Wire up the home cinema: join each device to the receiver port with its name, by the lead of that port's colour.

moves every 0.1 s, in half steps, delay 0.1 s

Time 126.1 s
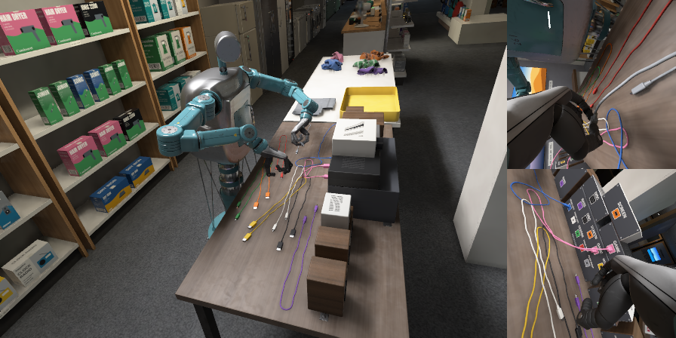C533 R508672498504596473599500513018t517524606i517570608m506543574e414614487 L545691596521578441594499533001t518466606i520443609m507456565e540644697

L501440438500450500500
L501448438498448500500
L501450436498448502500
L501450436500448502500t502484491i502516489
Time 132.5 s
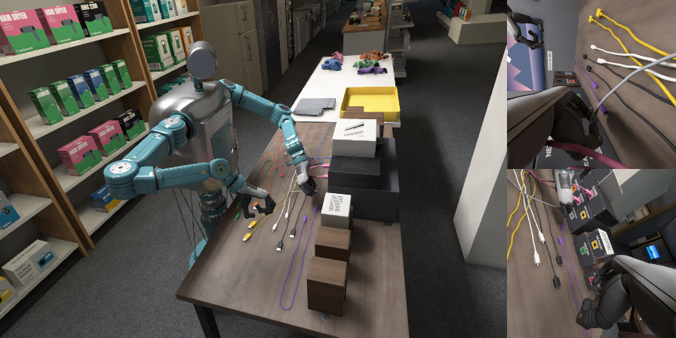C533 R487672438504596473599500513018t517524606i517570608m506543574e392614427 L545701501558579478535500594002t518466606i519443608m507454562e519650604

L532508495
L526502494
L517500493
L512498495
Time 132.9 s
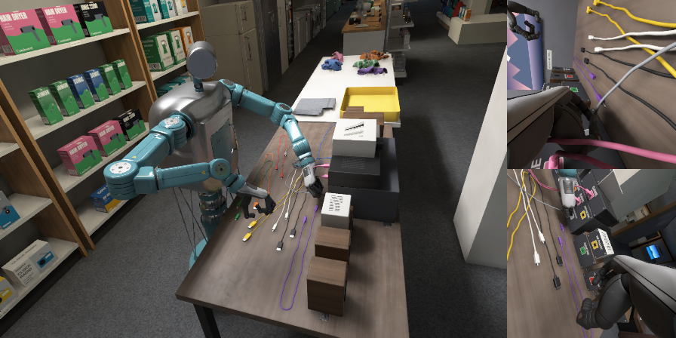C533 R487672438504596473599500513018t517524606i517570608m506543574e392614427 L552703501557579478536500593002t518466606i519443608m507454562e520648601

L510500497
L510500497t502484491i503516490
L510500495t502481489i504518488
L506498496502502502500t503478486i505521485
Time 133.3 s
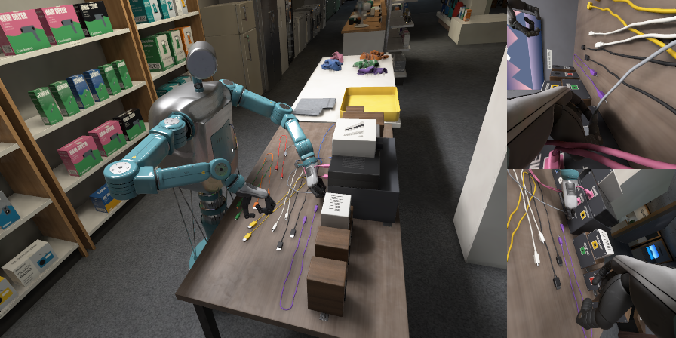C533 R487672438504596473599500513018t517524606i517570608m506543574e392614427 L554703500558579478536500593002t518466606i519443608m507454562e520647599

L502498498t503476484i505523483
L502498500500500500500t504473482i506525480
Lt504471479i507527477
Lt504471478
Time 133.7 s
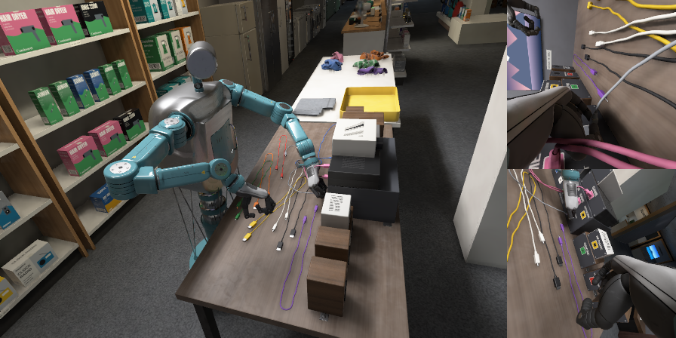C533 R487672438504596473599500513018t517524606i517570608m506543574e392614427 L555703499557579478536500593002t518466607i519444609m507454562e520646599

L502500500
hold
L504500500
L508500497
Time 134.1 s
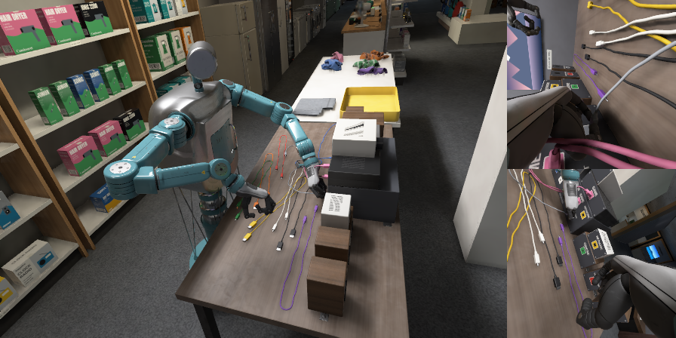C533 R487672438504596473599500513018t517524606i517570608m506543574e392614427 L555703499557579478536500593002t518465607i519443609m507454562e520646599

L510500497e503488492
L512502497
L512502497
L514502497
